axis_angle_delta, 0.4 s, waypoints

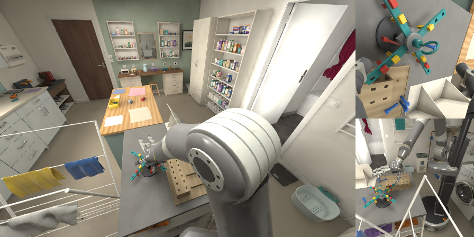R 471 412 1090, 44 41 -80, 65 47 60, 140, tips 0 -83 176, 30 125 157, 0 80 178, -30 125 157. Base. Camera 26 169 1738, 80 12 -58, 14 -99 0

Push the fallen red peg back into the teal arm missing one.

position: -0.9 0.4 -0.6; rotation: 0.19 -0.18 -0.96 10.6; gripper: 14.1; thumb: 0.0 -0.1 0.1; index: 0.0 0.0 0.0; middle: 0.0 0.0 0.0; ring: 0.0 0.0 0.0
base: 0.0 0.0 0.0
